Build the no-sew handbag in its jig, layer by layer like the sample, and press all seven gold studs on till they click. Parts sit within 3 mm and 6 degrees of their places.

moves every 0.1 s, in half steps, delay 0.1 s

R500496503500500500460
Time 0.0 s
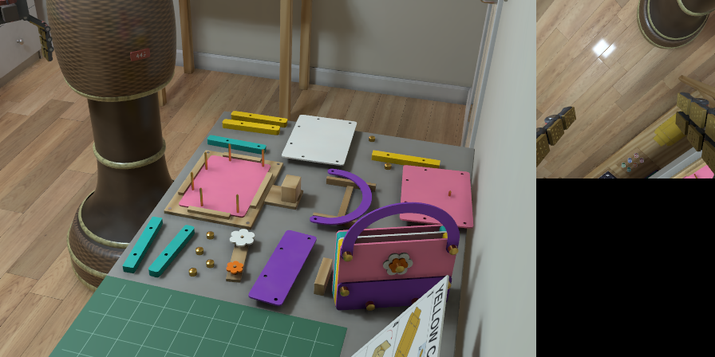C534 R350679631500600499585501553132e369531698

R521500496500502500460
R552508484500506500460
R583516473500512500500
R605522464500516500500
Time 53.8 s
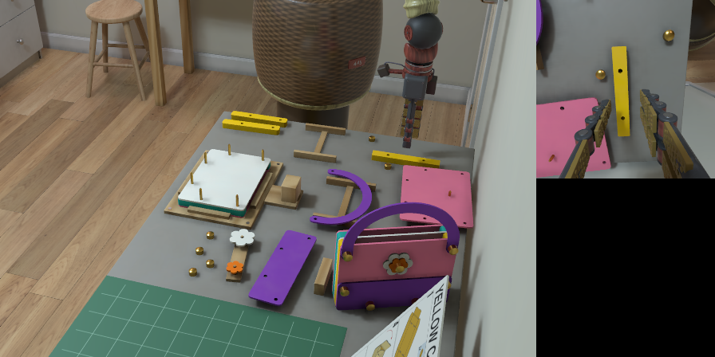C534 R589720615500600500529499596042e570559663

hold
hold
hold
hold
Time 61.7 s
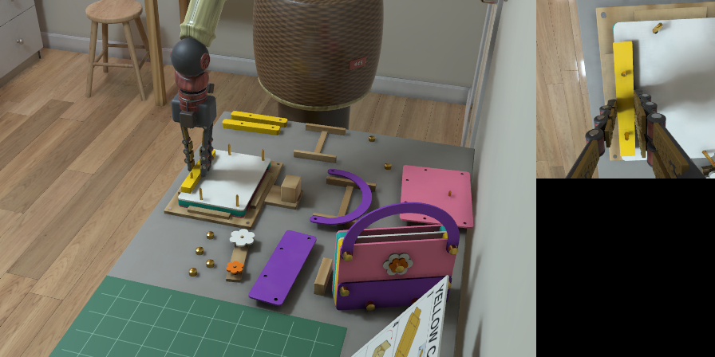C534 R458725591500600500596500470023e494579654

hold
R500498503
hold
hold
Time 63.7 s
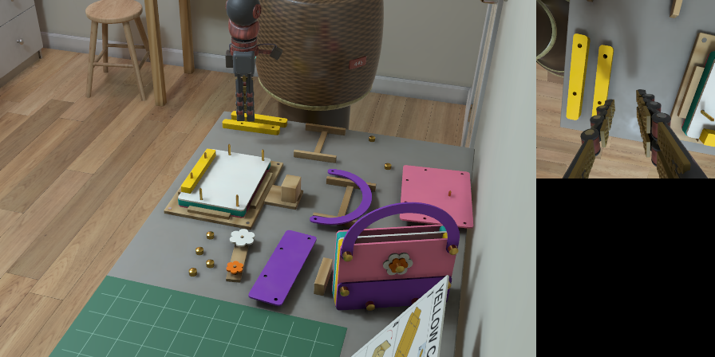C534 R487719648500600500490500401032e505551678

R518502536502516501500
R508498516503506500500
hold
hold
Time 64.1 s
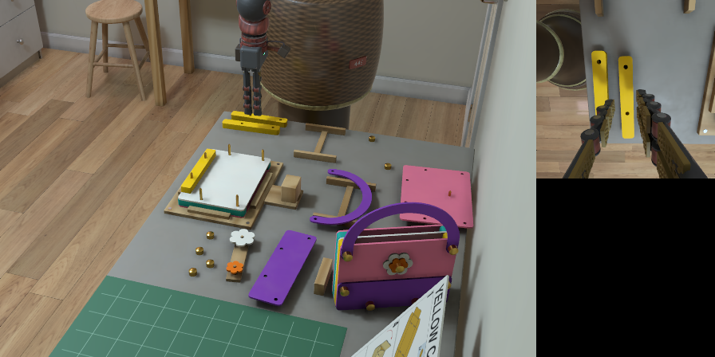C534 R491720656500600500475500403032e506550680

hold
R498520503497500500500
R496544502
R497546500
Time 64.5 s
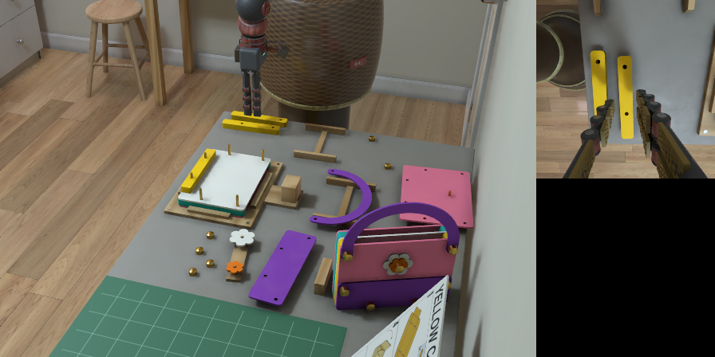C534 R491722656500600500475500403032e505552679

R500532500
R502514504
R502502504
R500496503
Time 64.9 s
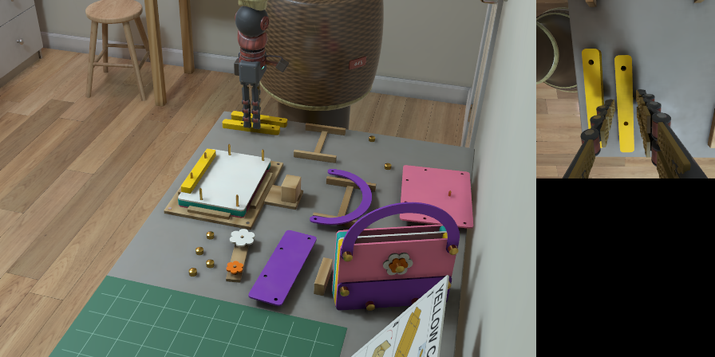C534 R491730656500600500475500403032e502559675

hold
hold
hold
R500510503
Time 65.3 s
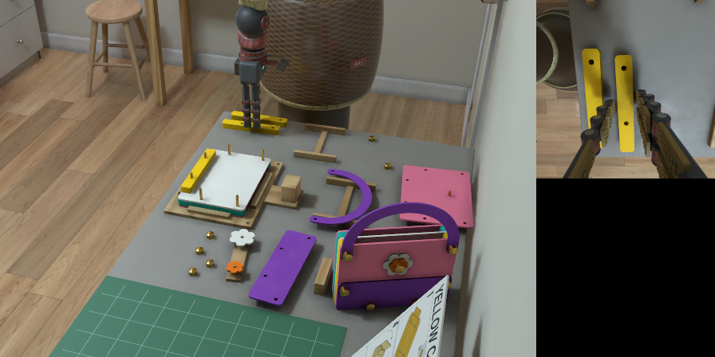C534 R491730656500600500475500403032e502559675

R500522503500502500500
R500516503
R500502503500500500500
hold
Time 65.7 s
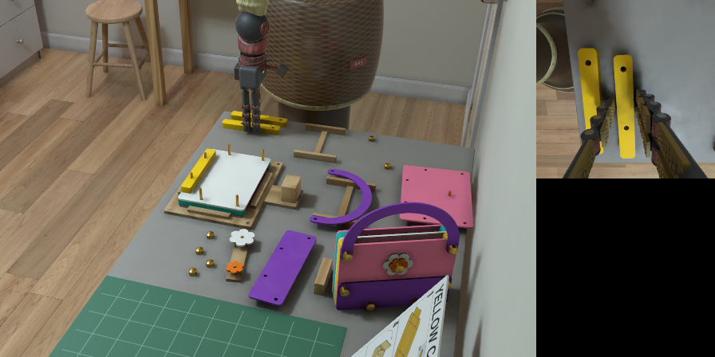C534 R490733656500600500474500403032e501562673

hold
R502498501500500500490
hold
hold
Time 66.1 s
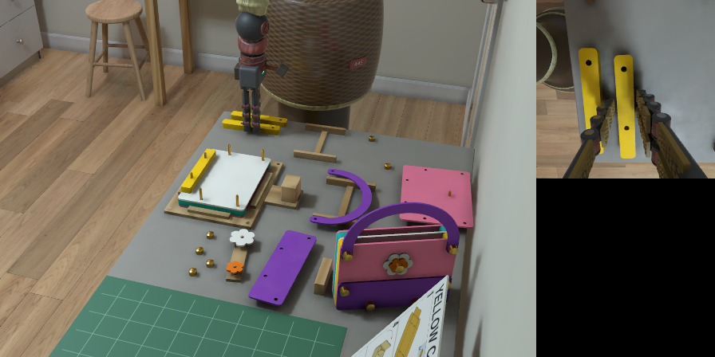C534 R491733656500600500474500403032e501562673

hold
hold
hold
hold
